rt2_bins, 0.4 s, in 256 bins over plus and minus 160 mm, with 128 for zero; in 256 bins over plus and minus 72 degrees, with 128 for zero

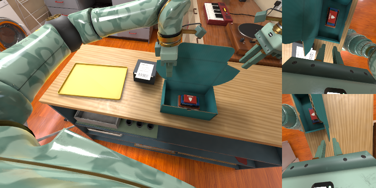R 605 -204 1070, -5 21 -98, 98 19 -1, 24. L 473 52 1053, 4 -18 -98, -98 -19 -1, 24. Base. Head 22 56. Camera 125 27 1384, 52 21 -83, 38 -93 0

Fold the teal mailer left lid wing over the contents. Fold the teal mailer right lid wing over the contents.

0 128 128 128 128 128 128 200 170 162 138 137 130 128 199 128 128 128 128 128
